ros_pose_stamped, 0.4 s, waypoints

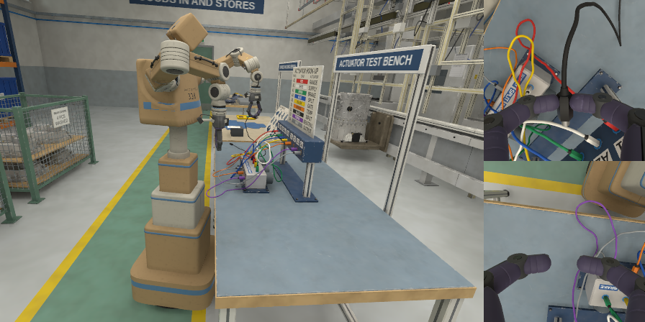R 298 -359 239, 0 0 -100, -30 96 0, 24, tips 0 -21 130, 0 20 131. L 408 191 296, 0 0 -100, 61 79 0, 9, tips 0 13 130, 0 -12 131. Base. Camera 500 -1414 550, -9 94 -32, 99 11 5
right_pose: {position: {x: 0.2982, y: -0.3595, z: 0.2385}, orientation: {x: 0.149, y: -0.989, z: -0.001, w: 0.002}}
right_gripper: {position: 0.0243}
right_thumb: {thumb_x: 0.0000, thumb_y: -0.0210, thumb_z: 0.1296}
right_index: {index_x: 0.0000, index_y: 0.0199, index_z: 0.1308}
left_pose: {position: {x: 0.4077, y: 0.1906, z: 0.2957}, orientation: {x: -0.325, y: -0.946, z: -0.002, w: 0.000}}
left_gripper: {position: 0.0088}
left_thumb: {thumb_x: 0.0000, thumb_y: 0.0132, thumb_z: 0.1296}
left_index: {index_x: 0.0000, index_y: -0.0122, index_z: 0.1309}
base: {forward: 0.0000, left: 0.0000, turn_left: 0.000}

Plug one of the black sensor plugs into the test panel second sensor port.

right_pose: {position: {x: 0.2980, y: -0.3580, z: 0.2391}, orientation: {x: 0.149, y: -0.989, z: -0.001, w: 0.001}}
right_gripper: {position: 0.0242}
right_thumb: {thumb_x: 0.0000, thumb_y: -0.0216, thumb_z: 0.1296}
right_index: {index_x: 0.0000, index_y: 0.0198, index_z: 0.1309}
left_pose: {position: {x: 0.4072, y: 0.1923, z: 0.2953}, orientation: {x: -0.325, y: -0.946, z: -0.002, w: 0.001}}
left_gripper: {position: 0.0000}
left_thumb: {thumb_x: 0.0000, thumb_y: 0.0064, thumb_z: 0.1251}
left_index: {index_x: 0.0000, index_y: -0.0022, index_z: 0.1249}
base: {forward: 0.0004, left: -0.0029, turn_left: 0.000}
